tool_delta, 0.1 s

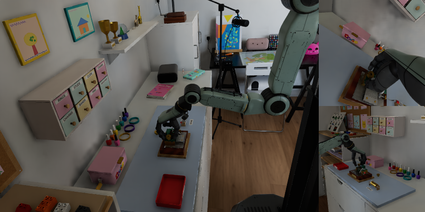R -34 693 916, 0 100 0, -94 0 33, 34, tips 19 29 148, 31 82 150, 8 82 149, -13 48 79. Camera 1658, -6 49 87, 99 12 0

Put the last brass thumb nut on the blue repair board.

R501500500500500500499t500501500i500498500m500500500r500500500
